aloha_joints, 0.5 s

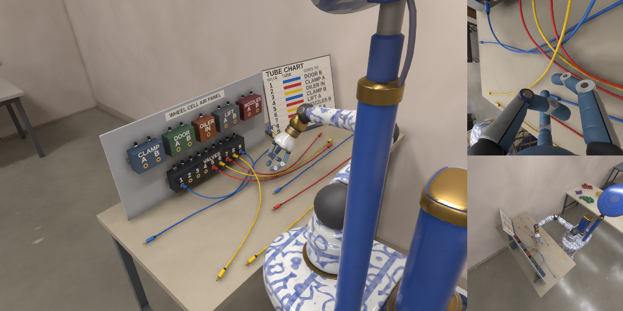R joints 87 81 81 83 138 -69 -76, 506 -259 100, 31 55 -78, -38 -68 -63, 31, tips 0 29 102, 18 10 147, -18 10 147. Torso joints 577. Base. Camera -231 572 814, 65 -57 -51, -70 -71 -9
[1.525, 1.414, 1.410, 1.457, 2.413, -1.198, -1.326, 0.22, 0.000, 0.029, 0.102, 0.018, 0.010, 0.147, -0.018, 0.010, 0.147, 0.577, 0.000, 0.000, 0.000]

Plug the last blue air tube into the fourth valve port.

[1.434, 1.504, 1.416, 1.136, 2.404, -1.599, -1.778, 0.22, 0.000, 0.029, 0.102, 0.018, 0.010, 0.146, -0.018, 0.010, 0.146, 0.577, 0.000, 0.000, 0.000]
